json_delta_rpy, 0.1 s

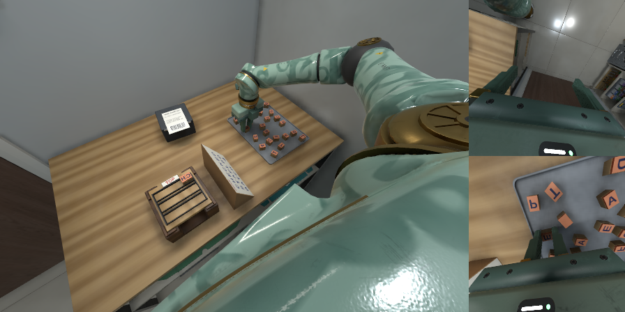R 483 -406 24, 0 0 -100, -8 -100 0, 21. L 334 462 348, 0 0 -100, 0 100 0, 110. Base. Head -40 56. Camera 129 -46 560, 43 -36 -83, -65 -76 0

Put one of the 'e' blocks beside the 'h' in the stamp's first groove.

{"right": {"position": {"x": -0.4, "y": 0.7, "z": 7.6}, "grip": 0.00}}
